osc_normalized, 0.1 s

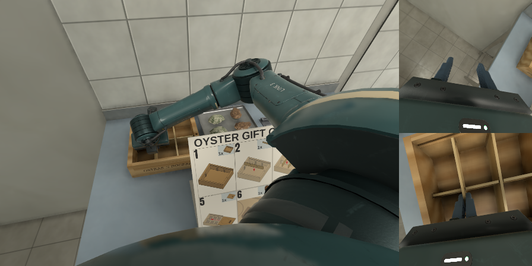R 532 -232 49, 40 -24 -88, -51 -86 1, 4. L 483 218 205, 57 -10 -82, -16 -99 1, 56. Base. Head -42 46. Camera 89 -54 577, 52 -47 -72, -67 -74 0

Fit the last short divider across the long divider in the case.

[0.000, 0.000, -0.017, 0.000, 0.000, 0.000, 1.00, 0.000, 0.000, 0.000, 0.000, 0.000, 0.000, -0.02, 0.000, 0.000, 0.000, 0.000, 0.000]
